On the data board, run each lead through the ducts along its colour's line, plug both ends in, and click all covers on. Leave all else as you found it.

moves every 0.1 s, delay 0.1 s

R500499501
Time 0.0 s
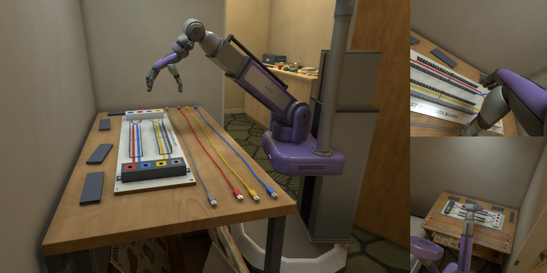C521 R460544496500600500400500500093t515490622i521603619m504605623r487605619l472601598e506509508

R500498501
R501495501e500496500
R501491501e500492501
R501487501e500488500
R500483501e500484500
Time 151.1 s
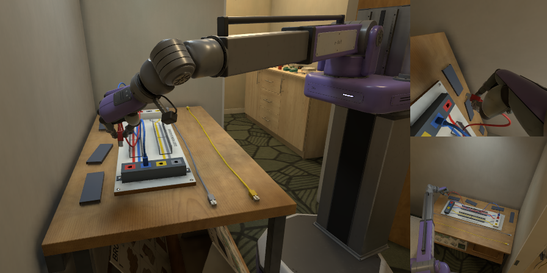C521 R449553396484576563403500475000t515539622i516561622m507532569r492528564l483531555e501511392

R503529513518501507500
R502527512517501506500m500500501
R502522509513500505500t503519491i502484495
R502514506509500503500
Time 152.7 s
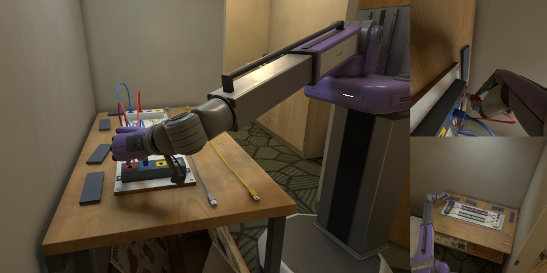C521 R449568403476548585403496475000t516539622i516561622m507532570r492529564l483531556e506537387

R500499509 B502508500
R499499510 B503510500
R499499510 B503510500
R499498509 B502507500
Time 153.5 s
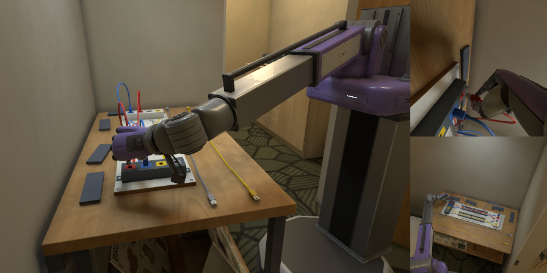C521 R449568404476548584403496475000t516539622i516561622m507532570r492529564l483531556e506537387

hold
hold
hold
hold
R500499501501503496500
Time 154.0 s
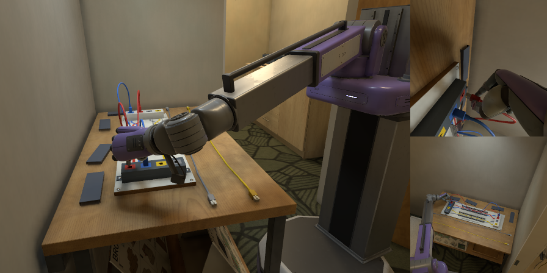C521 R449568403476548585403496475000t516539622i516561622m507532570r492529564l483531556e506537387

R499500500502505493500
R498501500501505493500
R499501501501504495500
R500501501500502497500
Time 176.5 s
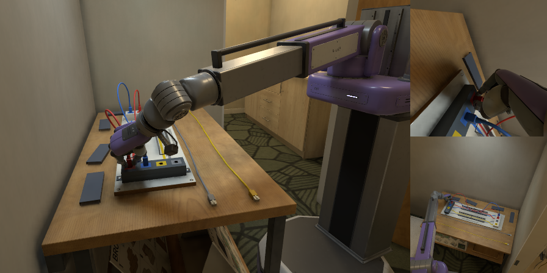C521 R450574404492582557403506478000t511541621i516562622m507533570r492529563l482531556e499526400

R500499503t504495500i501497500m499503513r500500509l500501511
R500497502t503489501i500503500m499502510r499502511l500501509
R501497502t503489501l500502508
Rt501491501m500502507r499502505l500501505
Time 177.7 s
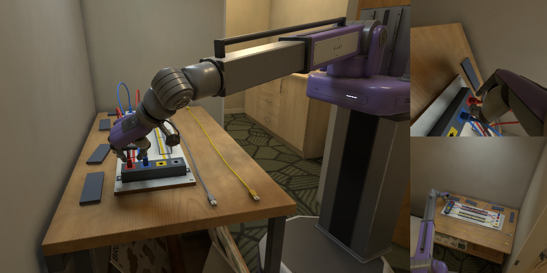C521 R453567399494583556403508478006t515530622i515566623m506536587r492532579l481534573e501519396

R553483499490499501500
R555483501489499501500l501500499
R554484501488500500500
R552487502486500499500
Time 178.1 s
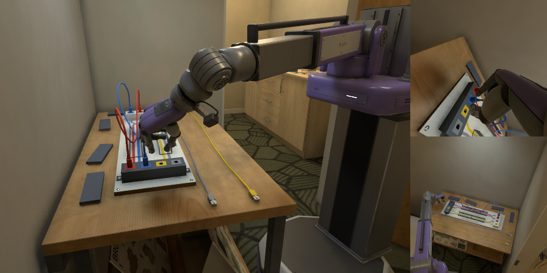C521 R472560396492589545403503476006t515530622i515566623m506536587r492531578l481533571e521511401

R544492502483500498500
R533498502482500497500
R520503501481500496500
R511507501481501495500
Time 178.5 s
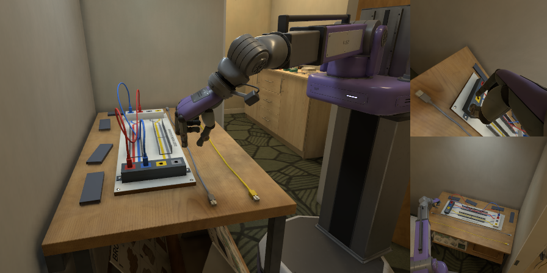C521 R491557396494597524403500476006t515530622i515566623m506536587r492531578l482533571e538507412

R505510501481501495500
R504511502481501495500
R504510502481500495500
R504510502480500495500
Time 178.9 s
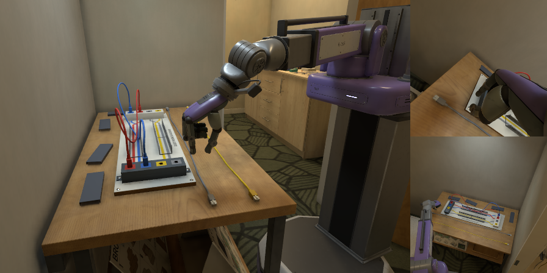C521 R494561395500600497403500477006t515530622i515566623m506536587r492531578l482533571e539510423

R504510501481500496500
R504512502481501496500
R505514501481501495500
R504517500482501495500
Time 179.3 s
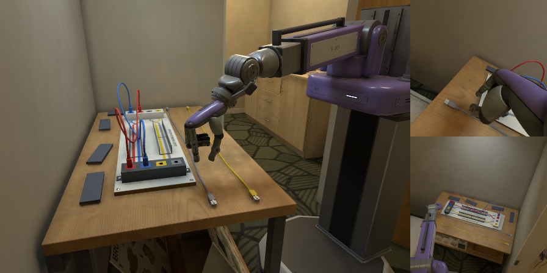C521 R496566394507595470403500477006t515530622i515566623m506536587r492531578l482533571e539516434

R504524495486501497500
R504529492491500498500
R503524493
R502514496499500500500
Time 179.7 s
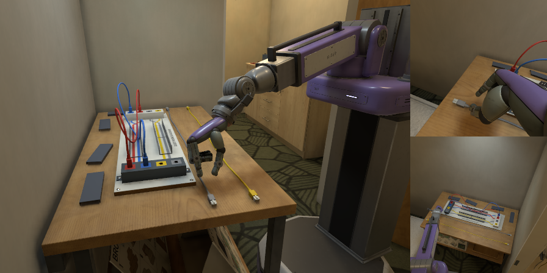C521 R498575391511587452402500478006t515530622i515566623m506536587r492531578l482533571e539528439

hold
R501501500
hold
hold
hold
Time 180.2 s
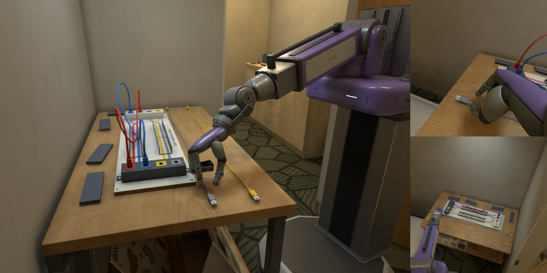C521 R499579390511587451402500478006t515530622i515566623m506536587r492531578l482533571e539531438

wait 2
R501501494
R503503488500499500500
R503507486
R503509488500499500500
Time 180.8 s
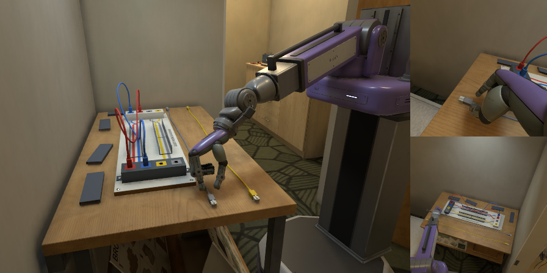C521 R499581386511587451403500477006t515530622i515566623m506536587r492531578l482533571e539532435

R502509491
R502507495
R501504498
hold
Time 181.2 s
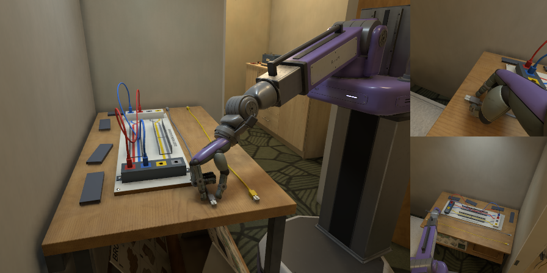C521 R500584383512587452403500477006t515530622i515566623m506536587r492531578l482533571e539535432

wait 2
Rt500503500i501496499
Rt500504500i501495499
Rt500504500i501497499
Rt500504500i500502500
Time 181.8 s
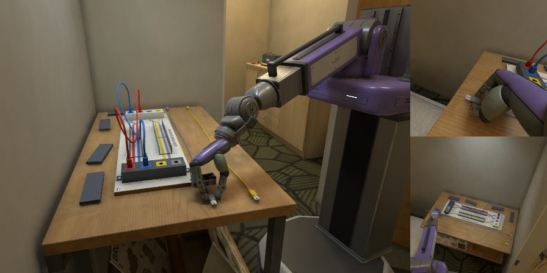C521 R500585382512587452403500477001t515533622i516562622m506536587r492531578l482533571e539535431

Rt500504500i499504501
Ri499504501
Rt500504500i499507501
Rt500504500
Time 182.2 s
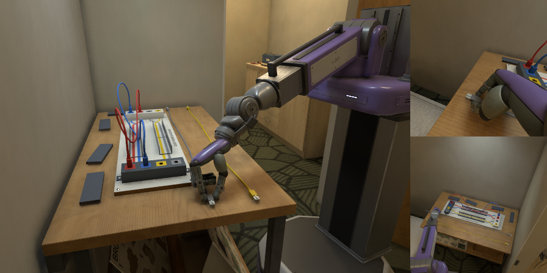C521 R500585382512587452403500477000t515536622i515566623m506536587r492531578l482533571e539535431

hold
Rt500504500
Rt499504500
hold
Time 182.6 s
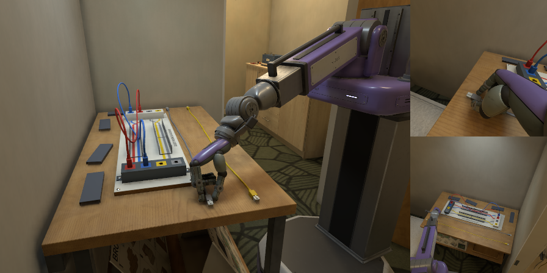C521 R500585382512587452403500477000t516539622i515570623m506536587r492531578l482533571e539535431

Rt499504500
Rt500504498i501492499m500499498r500500498l501500499
Rt500505497i501491499m500498496r500499496l501499497
Rl501499496
Rt500509496i501491498m500498496r500499496
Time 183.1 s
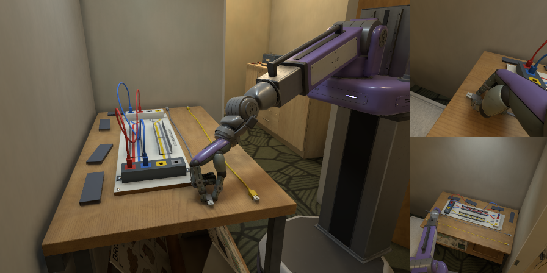C521 R500585382512587452403500477000t516540622i515566623m506536586r492531576l482532569e539535431

Rt500512495i501490498m500498496r500499496l502499496
Rt501512496i501490498m500498496r500499496l502500496
Rm500498496r500499496l502500496
Ri501489498m500498496r500499496l501500496
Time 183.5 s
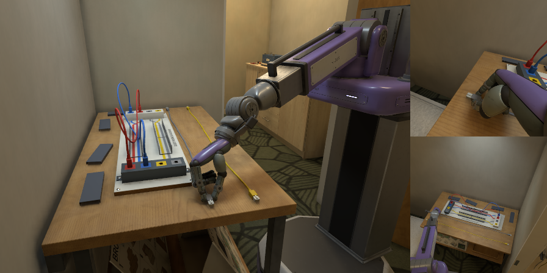C521 R500585382512587452403500477000t516541622i515565623m506535583r492530572l483531564e539535431

Rt501512495m500498496r500499496l501500496
Rm501499496r500499496l500500496
R501498501500500499500t501513495m501499496r500499496l500500497
R502497501501500496500t501514494m501499496r500500496l500500498
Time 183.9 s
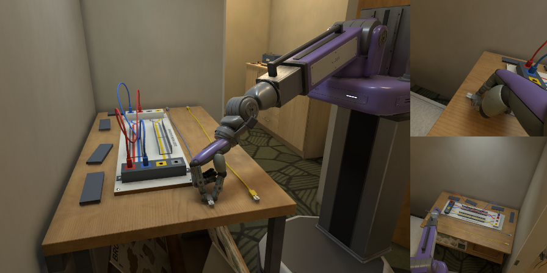C521 R500585382512587452403500477000t516540622i515564623m506534580r492528568l483531559e539535431

R504494502502500492500i502489498m500499496
R506492502503500489500i502488498m500499496r500500497
R507492502503500485500m500499496r500501497
R507492502504500483500t502515494m500499496l501500500
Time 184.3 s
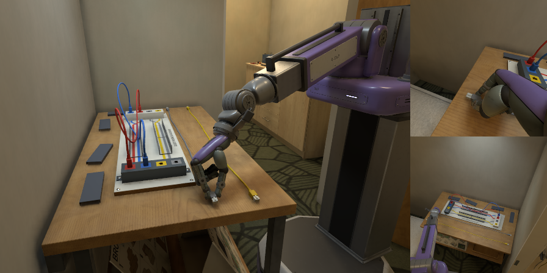C521 R502582383522586454404513477000t516541622i516564623m507534577r492528565l483531557e537532431

R506494502504500482500t502515493i502487497m500499496
R505495501504500482500m500499496
R504498501504499482500m500499496r499500499
R504498501504499482500
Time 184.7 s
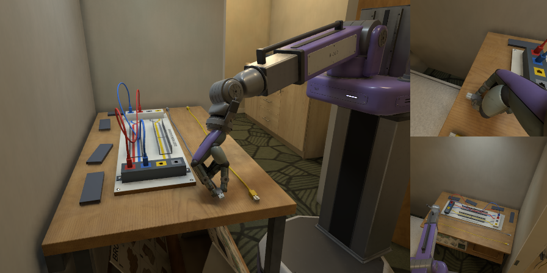C521 R506580383544580459410538479000t516542621i516565623m507533573r493529564l483531557e530527428

R504498502504500483500
R504498502504500482500
R504499501505500482500
R504499501505499482500
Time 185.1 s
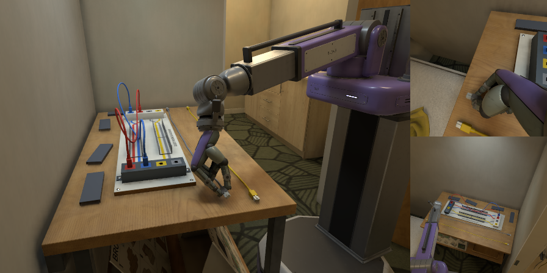C521 R508580384563569463423561482000t516542621i516565623m507532571r492529564l483531557e520525425

R504500501504499482500
R504500502504500482500t502513495i501485497m500500499
R504500502504500482500
R505499502504500482500
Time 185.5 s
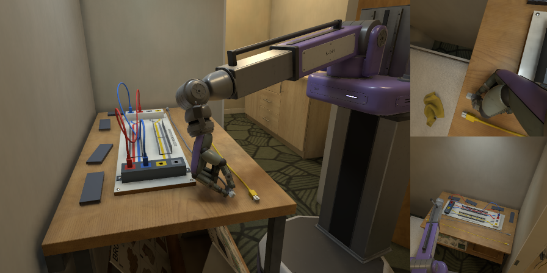C521 R510579384578553467441579486000t516541621i516565623m507533571r492529564l483531557e510527422

R505500501504500482500
R505500501504500482500
R505500501504499483500
R504499502503499486500
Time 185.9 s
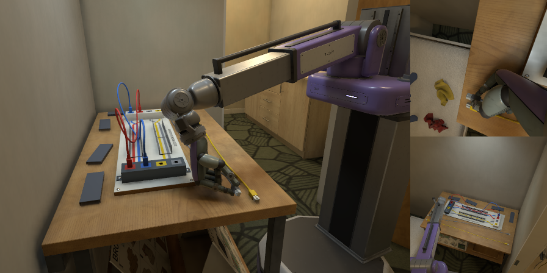C521 R513579384589533470463593491000t515540622i516564622m507533570r492529564l483531557e501532419

R503499502503500490500
R502499502502500493500
R502500501
hold
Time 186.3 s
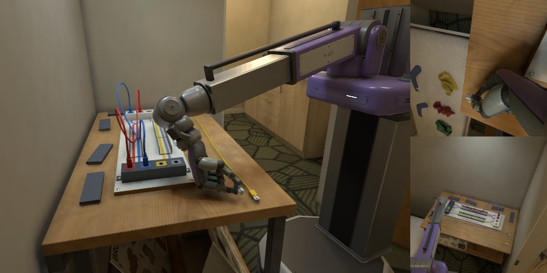C521 R514579384593521471476597495000t515540622i516564622m507533570r492529564l483531557e496535417

hold
hold
R497497502499500502500t502512495i501490498
R494495503499500504500t501505498i500496499r500500499l501500500
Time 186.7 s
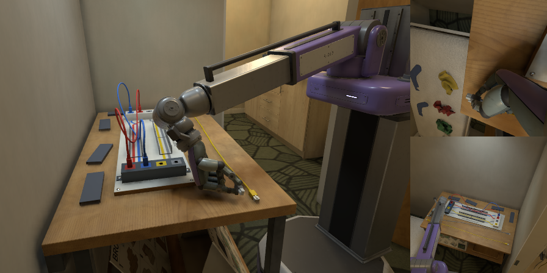C521 R514579384593521471476597495000t515540622i516564622m507533570r492529564l483531557e496536417

R492494504498500506500t500499500i500501500r500499500l499500500
R492494504498500508500r499500500l500500501
R494493504497500511500t500499500i500501500r500501500l500500501
R497494504497500514500i500501500r500501500l501500500
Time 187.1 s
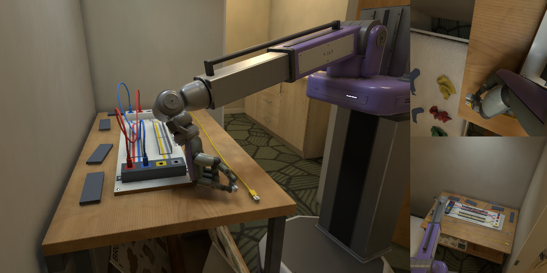C521 R510577385591529471467594492000t515538622i515565623m507533570r492528564l482531557e496533419

R500495504496500517500t500498500i499503500
R501496504495500519500t500492499i499507500m500500503r500500503l501500503
R501496504495500519500t500489499m500499507r499501505l500500505
R501496504495500519500t500491500i500504500m500502508r499501506l500501509
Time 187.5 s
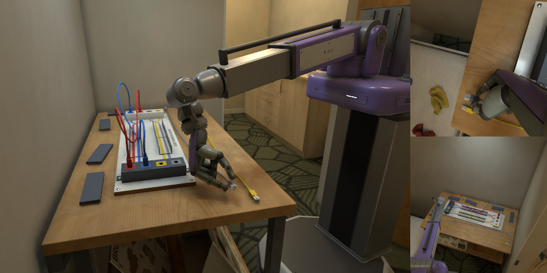C521 R510577387581549469445583487002t515534622i515570623m507533571r492529566l483531558e504526422

R502496504495501519500i501500500m500501506l500500505
R503497504496501519500i500498500m500501504r500501503l500500506
R503498504496500519500i500498500m499503505r500501503l500500505
R503499504495500519500i500497500m499503505r500501503
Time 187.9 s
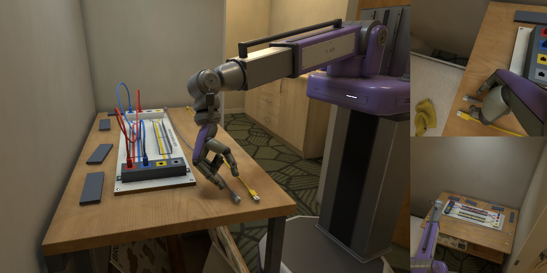C521 R510576388566567465425564482010t515527622i515571623m507533579r492530572l482531565e517522427

R503499506495500519500m500503505r500501503l501501504
R504499506495500519500m500501503r500500502
R504500505495500519500m500500504r500500502l500501502
R504502505495501519500l500501502
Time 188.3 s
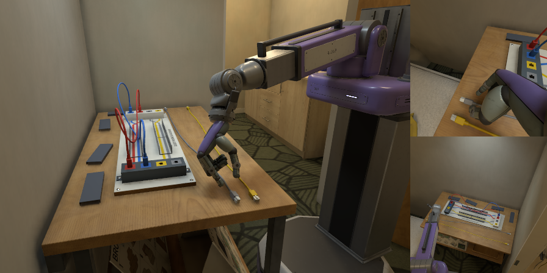C521 R510577389546579460411540478010t515527622i515568623m506536585r492532576l482531569e530522432

R505503506496501519500m500500502r500500501
R505502507496500519500
R505502506496500517500
R504502505496500514500
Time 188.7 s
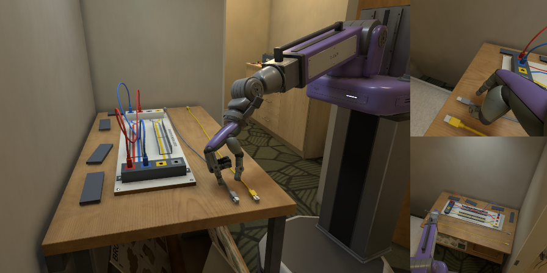C521 R511578391523586455404513477010t515527622i515568623m506536587r492532578l482532570e543526438

R503502504497500510500
R501501503498500506500
hold
hold
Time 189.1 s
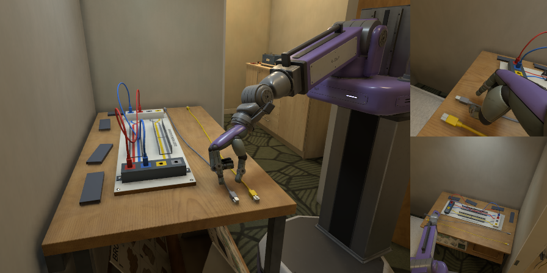C521 R511579392512587452403500476010t515527622i515568623m506536587r492532578l482532570e550530441

hold
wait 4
R502502494500499500500
R503505488500498500500
R503508485500498500500
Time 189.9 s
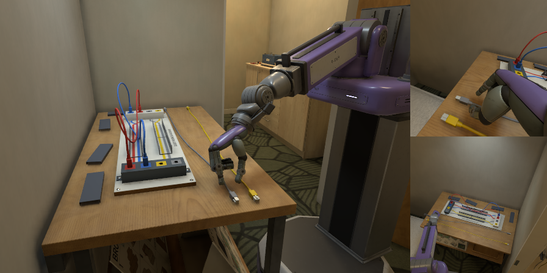C521 R512579391512587452403500476010t515527622i515568623m506536587r492532578l482532570e550530440

R503509487500498500500
R502509491
R502507495
R501504499
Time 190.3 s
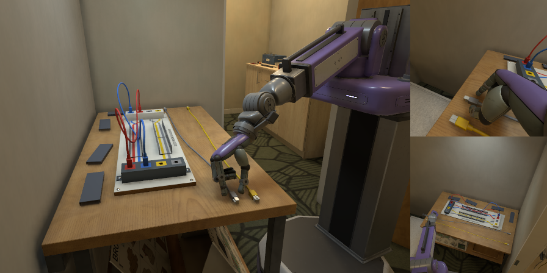C521 R513583385513587452404500473010t515527622i515568623m506536587r492532578l482532570e550534435

R501501500
hold
hold
Rt500502500i500497500
Rt500505500i501494499
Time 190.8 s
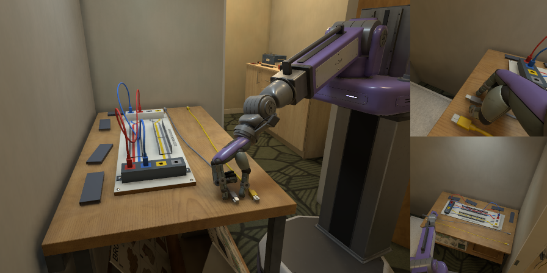C521 R513585385513587452404500473010t515527622i515568623m506536587r492532578l482532570e550535435

hold
Rt499505500
Rt499505500i499501500
Rt499505500i499503501
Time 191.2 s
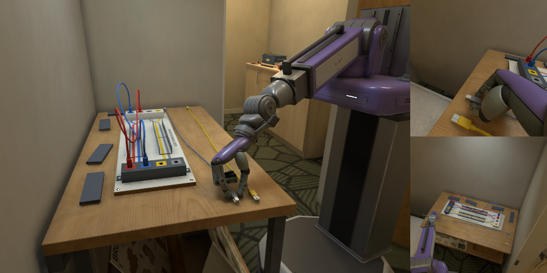C521 R513585385513587452404500473002t516532622i516562622m506536587r492532578l482532570e550535435

Rt499505500
Rt500505499i500501500
Rt500505500i501497500
Rt500505500
